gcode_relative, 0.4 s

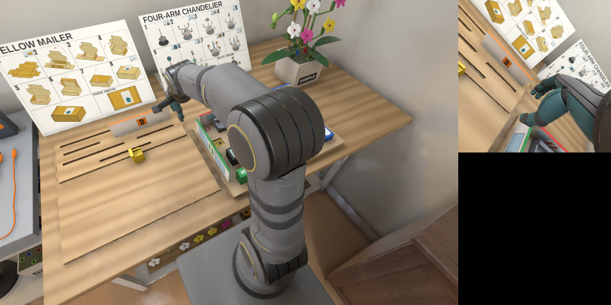R 530 21 135, 1 -3 -100, 100 1 1, 42, tips 12 12 104, 18 67 106, 4 67 105. Base. Camera 4 124 613, 53 -29 -80, -48 -88 0

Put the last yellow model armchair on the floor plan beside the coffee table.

G91 G1 X-2.7 Y91.2 Z-8.3 A0.4 B0.1 C0.6 S42.4
